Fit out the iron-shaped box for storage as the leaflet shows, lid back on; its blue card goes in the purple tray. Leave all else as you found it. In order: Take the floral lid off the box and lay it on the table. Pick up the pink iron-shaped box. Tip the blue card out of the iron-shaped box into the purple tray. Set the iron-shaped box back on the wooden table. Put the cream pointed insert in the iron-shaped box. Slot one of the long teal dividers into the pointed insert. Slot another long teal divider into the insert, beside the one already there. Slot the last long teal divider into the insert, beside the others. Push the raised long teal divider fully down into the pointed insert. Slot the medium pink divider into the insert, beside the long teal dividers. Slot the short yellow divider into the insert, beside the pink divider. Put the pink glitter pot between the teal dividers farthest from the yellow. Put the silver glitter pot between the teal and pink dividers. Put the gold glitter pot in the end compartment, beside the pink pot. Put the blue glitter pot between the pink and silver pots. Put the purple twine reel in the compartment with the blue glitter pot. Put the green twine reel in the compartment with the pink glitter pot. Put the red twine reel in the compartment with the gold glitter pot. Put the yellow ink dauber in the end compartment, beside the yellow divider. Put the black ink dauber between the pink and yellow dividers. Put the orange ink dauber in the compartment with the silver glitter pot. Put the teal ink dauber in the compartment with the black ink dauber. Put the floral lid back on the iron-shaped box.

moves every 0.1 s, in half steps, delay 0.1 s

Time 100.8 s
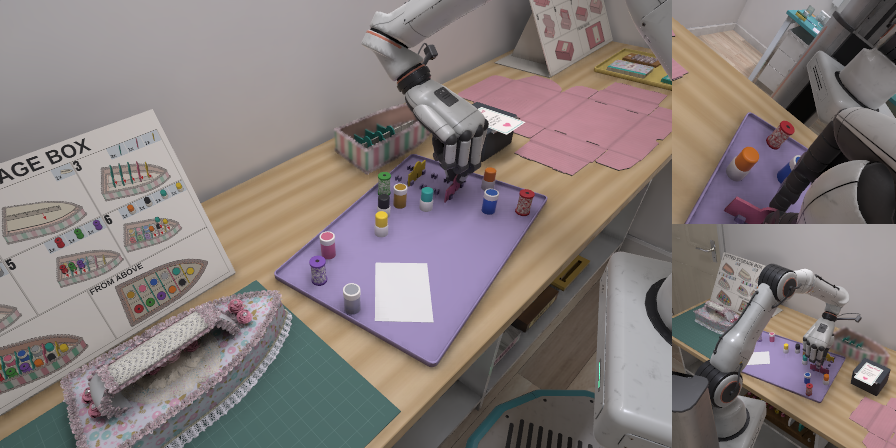C539 R553631443508599493573489432000t521557676i523576678m509562601r486557590l470556581e576521395

Rm500500495r500500496l501501496
R501496498r500501496
R500480500500498500500m500500496r500501496l500501497
R501462503500496500500m500500496r499501496l500501497
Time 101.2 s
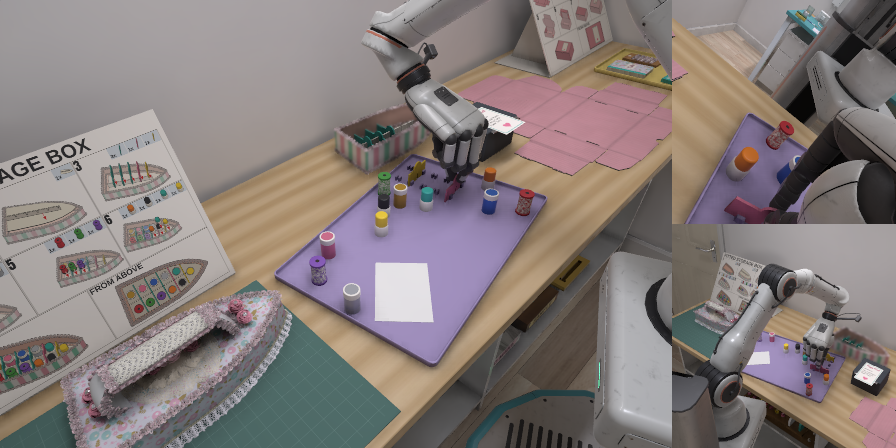C539 R553630443508599492573489433000t521557676i523576678m509562596r486558586l470557577e576521395

R495456518500488500500
R490460534500478500500m500501496r499501497l500501497
R483472544500470500500
R483478548501468498500
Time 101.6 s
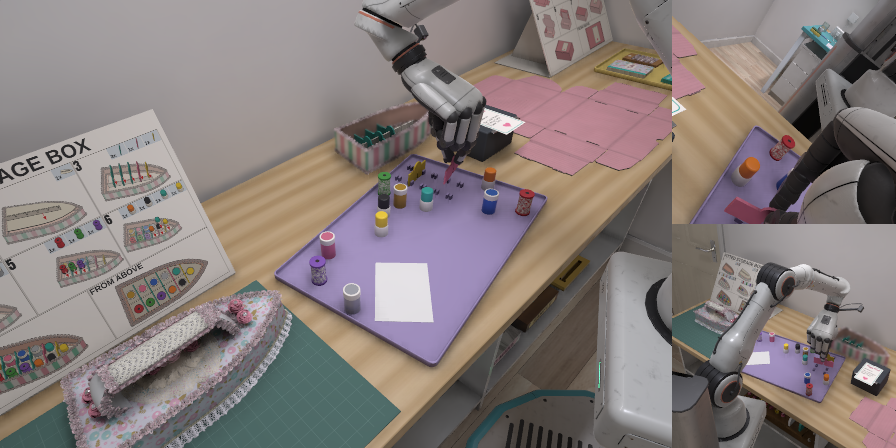C539 R552622449508599493581490442000t521557676i523576678m509562591r486558582l469558574e576520394

R483484551501466498500m500501498r500502498l500501499
R482486553501464498500
R481486555503464499500
R480486556503462499500
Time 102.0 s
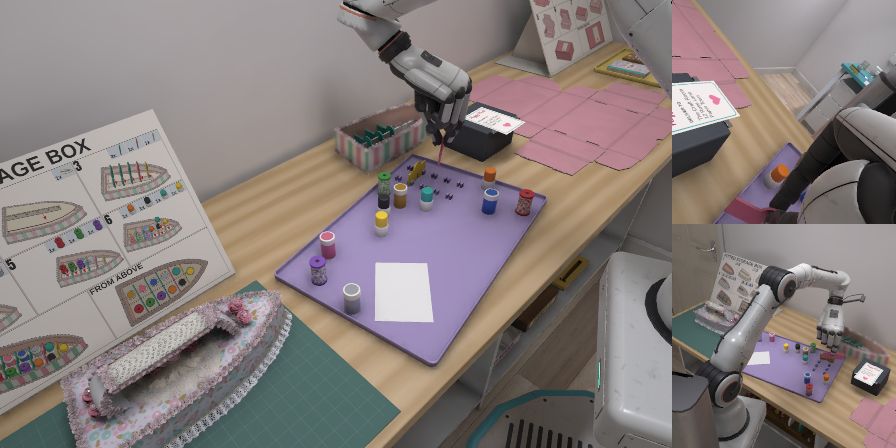C539 R547618460510599495593489465000t521557676i523576678m509564589r486560580l469560572e573524396

R483486556502462501500
R483486556502464501500
R481486555503464499500
R481486555503462499500
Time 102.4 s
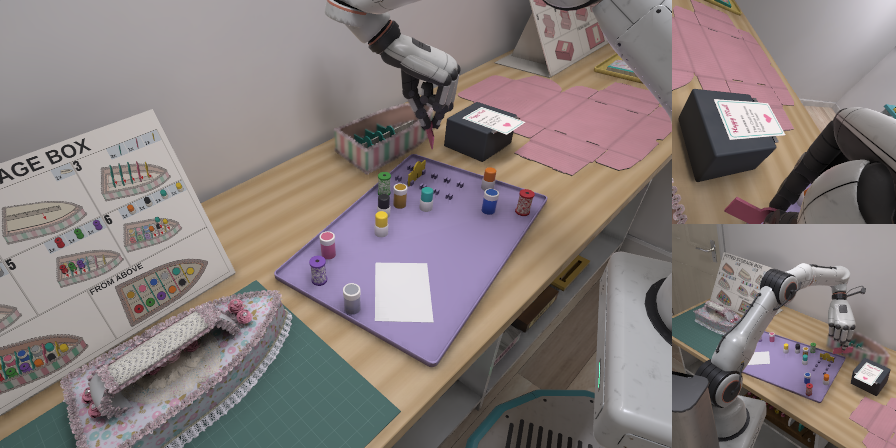C539 R543615473510599497599489491000t521557676i523576678m509564589r486560580l469560572e570528397

R481486555504462500500
R481484555503464502500
R481484555503464502500
R482486557503462502500
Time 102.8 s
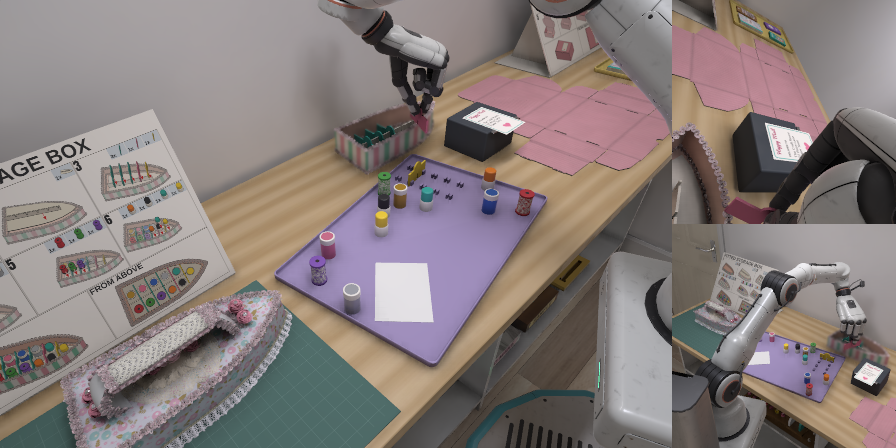C539 R539612485510599500598490518000t521557676i523576678m509564589r486560580l469560572e568530398

R483488556502462501500
R482492553503464499500
R482500550504466500500
R483510544503470502500
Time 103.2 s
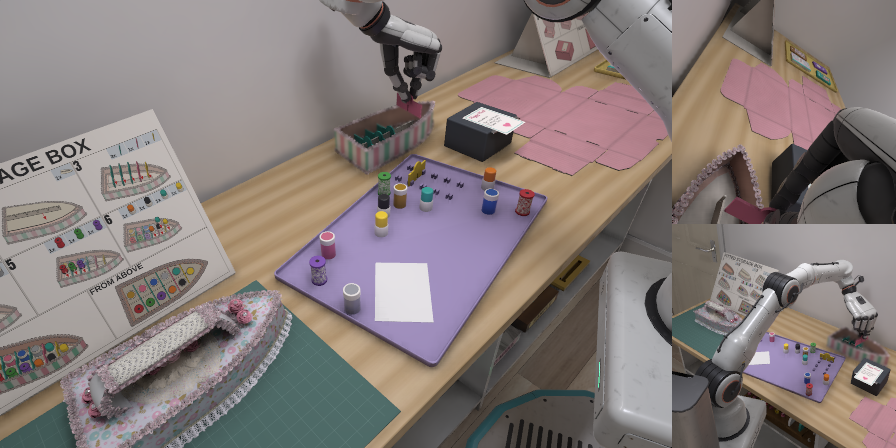C539 R535611497510599503589490544000t521557676i523576678m509564589r486560580l469560572e568531399

R489520531503478502500
R495526518503488502500
R498518506
hold
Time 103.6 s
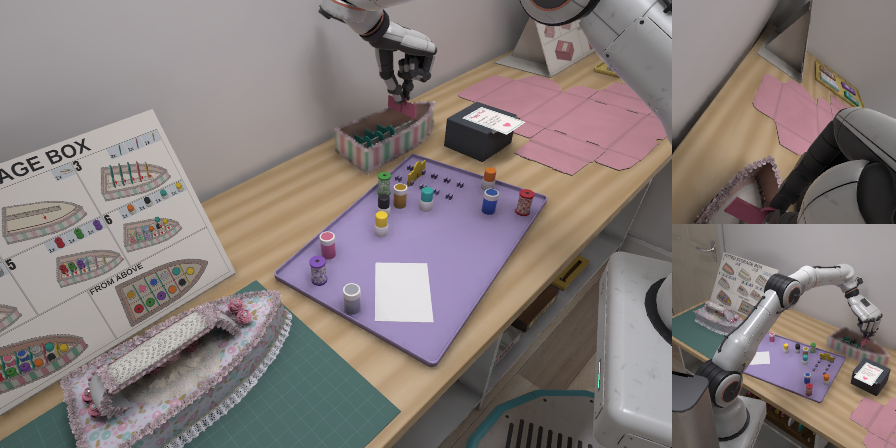C539 R533615503509599505583490556000t521557676i523576678m509564589r486560580l469560572e568533400

hold
R501500498503500499500
R499502497507502497500
R500512496
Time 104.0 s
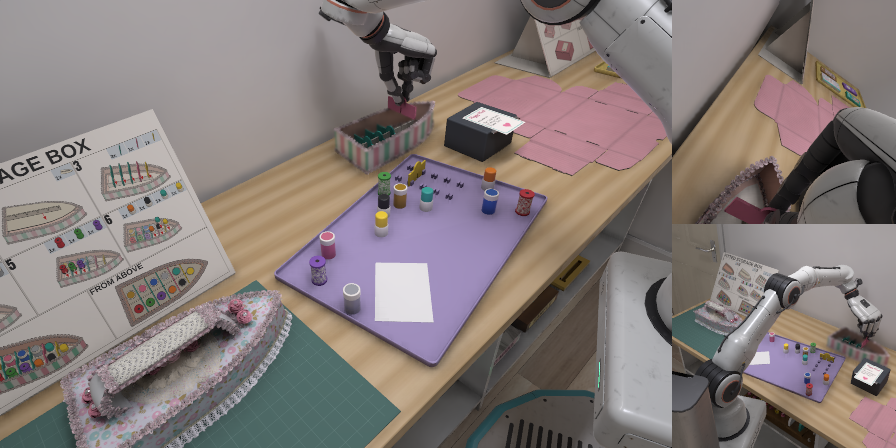C539 R533615504509599507583489555000t521557676i523576678m509564589r486560580l469560572e568533400

R500522496
R502530497
R502532497
R502532497
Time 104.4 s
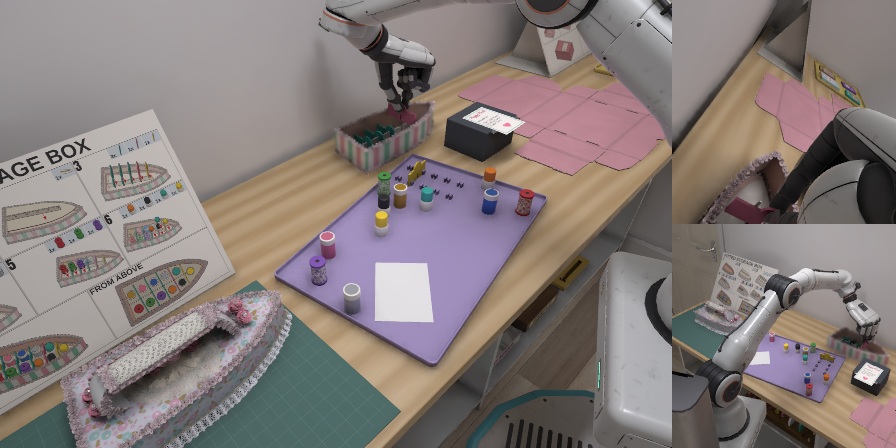C539 R533621503510599508583487554000t521557676i523576678m509564589r486560580l469560572e567534400

R502530497
R501528498
R501522498
R501512498
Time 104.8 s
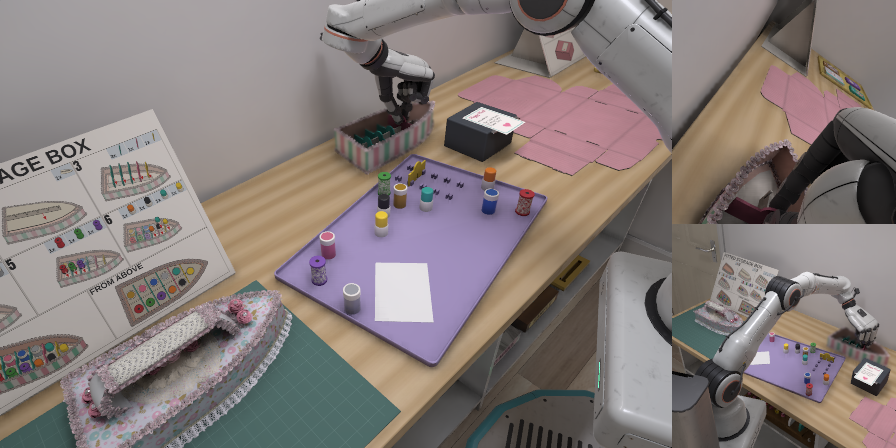C539 R533628503510599508583487554000t521557676i523576678m509564589r486560580l469560572e567536401

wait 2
Rt502509497i502491496r500501500
Rt501503499i501497499
Rt500499500i500501500r500499500
Ri499501500r500499500
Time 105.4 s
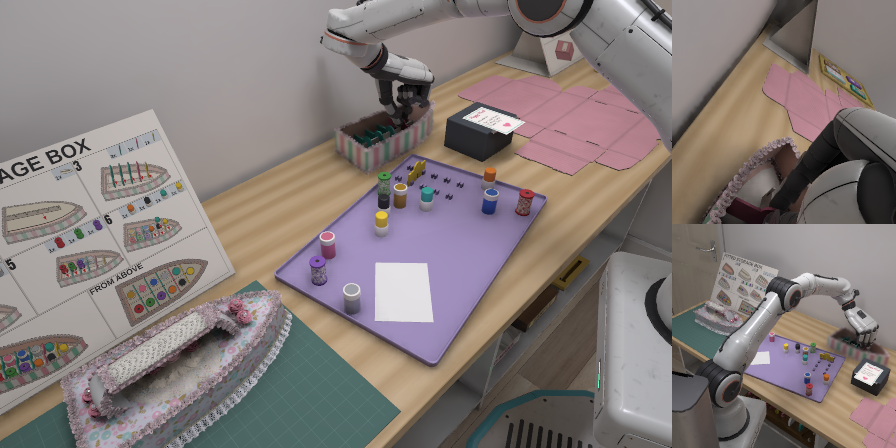C539 R533629503510599508583487554000t522557676i524577678m509564589r486561580l469560572e566536401

Rt500498500i500502500
Rt500498500i500502500
Rt500494500i499506500m500499502r500500502l500499502
Rm500500503r500499502
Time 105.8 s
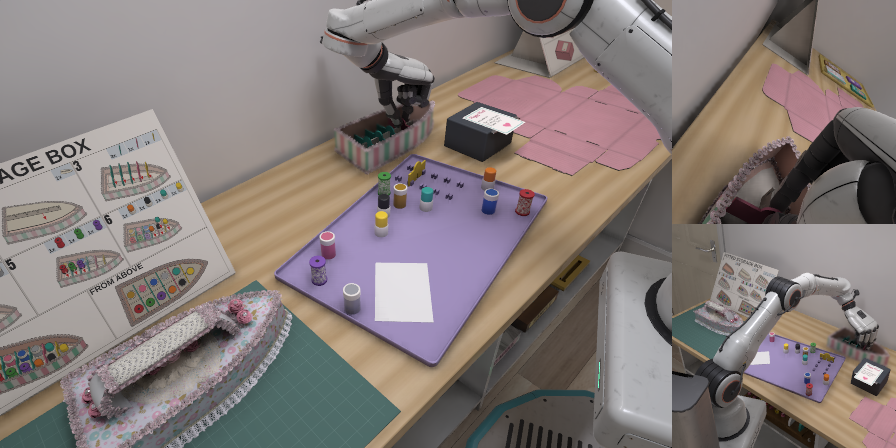C539 R533629503510599508583487555000t521555677i523579678m509564589r486560580l469560572e566536401

Ri499504500m500498510r500498508l501497507
Rm500499506r500498506l501498504
R501496498m499499510l501498507
R502478497m499500507r500500503l501499506
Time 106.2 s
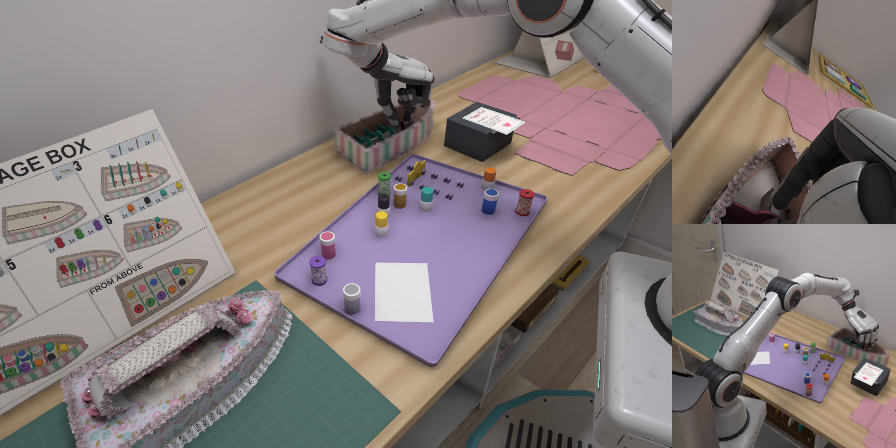C539 R533629503510599508583487555002t521550677i522584678m509562597r486558586l469557578e566536401

R507458497500496500500m499500507r500500503l501499506
R520442491500486500500r500500503l500500503
R533438486500474500500r500500503l500500501
R542440482500468500500r500500503
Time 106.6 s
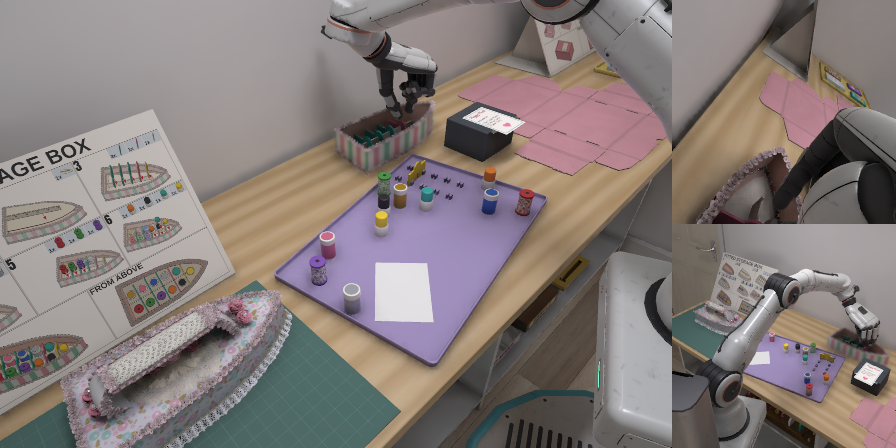C539 R535622503510599508580487559002t521549677i522584678m508562605r486557590l470555584e569530399

R545444482500464500500r500500503
R546450480498464499500
R546450480500464500500
R546454480500464500500
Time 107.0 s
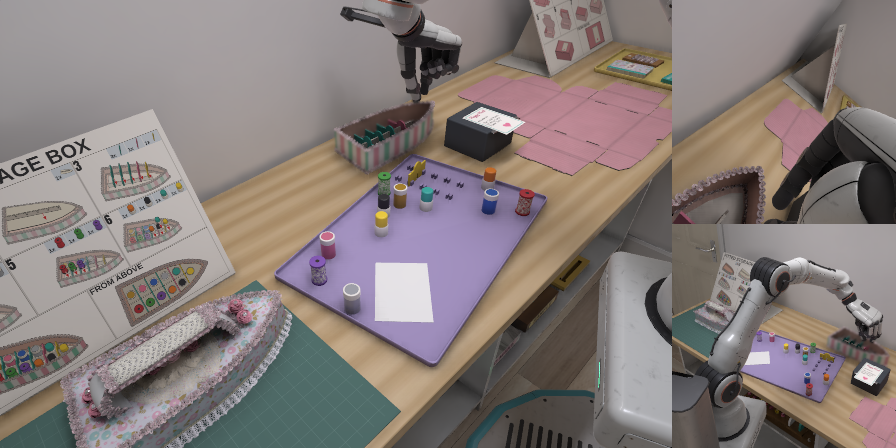C539 R544610499507599510562487578002t521549677i522584678m508562605r486557594l469556584e582512388

R546452480500464500500
R546456480500464500500
R545458479499464502500
R537462479497464501500
